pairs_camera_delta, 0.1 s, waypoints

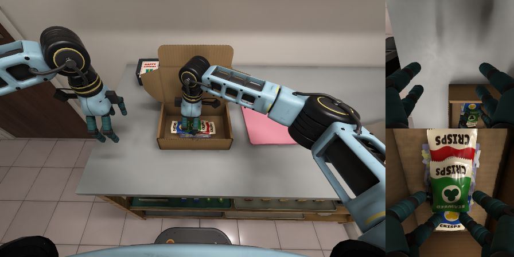R -14 -19 622, -9 58 81, -1 82 -58, 61, tips 19 -39 131, 19 38 131, -19 21 132, -19 -19 131. L -229 -12 486, 1 57 82, 1 -82 57, 78, tips 19 48 131, 19 -47 131, -19 -47 131, -19 47 131. Base. Head 1 55. Camera 1341, 0 -58 -82

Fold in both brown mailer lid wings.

R: position x=+0 y=-4 z=-5 rotation rx=+0.0 ry=-0.5 rz=-0.7 grip=-16 thumb thumb_x=+0 thumb_y=+12 thumb_z=+0 index index_x=+0 index_y=-12 index_z=+0 middle middle_x=+0 middle_y=+4 middle_z=-1 ring ring_x=+0 ring_y=-6 ring_z=+0 | L: position x=+0 y=+0 z=+0 rotation rx=-0.1 ry=+0.3 rz=-0.1 grip=-15 thumb thumb_x=+0 thumb_y=-12 thumb_z=+0 index index_x=+0 index_y=+11 index_z=+0 middle middle_x=+0 middle_y=+12 middle_z=+0 ring ring_x=+0 ring_y=-12 ring_z=+0 | base forward=+0 left=+0 turn_left=+0.0 | head pan=-0.5 tilt=-0.1
